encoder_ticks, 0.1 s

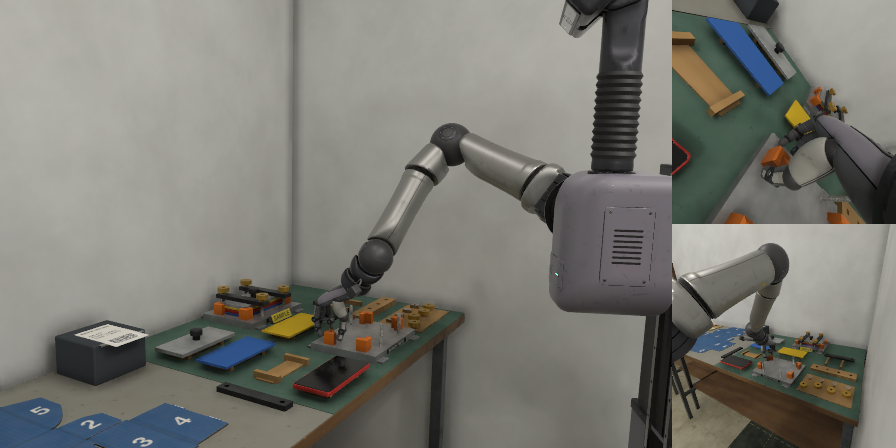R joints 123 35 21 110 50 43 -62, 522 -220 888, 0 -1 -100, 92 -40 1, 21, tips 12 16 104, 13 63 105, 5 37 62, -8 34 55. Torso joints 809. Base. Camera 361 1003 1307, 12 -98 -15, -99 -13 2
3448,2451,2285,3294,2612,2538,1339,21,12,16,104,13,63,105,5,37,62,-8,34,55,809,0,0,2048

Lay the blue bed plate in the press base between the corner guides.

3470,2452,2280,3304,2629,2537,1325,21,12,16,104,13,62,105,5,37,62,-8,34,56,809,0,0,2048
